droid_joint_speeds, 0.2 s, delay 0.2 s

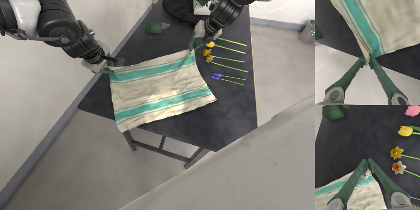R joints -44 117 68 103 -57 -14 149, 667 -472 81, 50 -2 -86, -33 -93 -18, 2. L joints 140 -3 -124 82 -43 -2 37, 702 -54 81, 46 -23 -86, -50 74 -46, 2. Torso joints 429. Camera 189 -32 505, 49 -25 -84, -45 -89 0

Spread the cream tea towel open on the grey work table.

[-0.23, 0.39, -0.05, -0.68, 0.17, 0.18, -0.02, 1.00, -0.40, -0.07, 0.10, -0.65, 0.05, 0.01, -0.60, 1.00, 0.007]
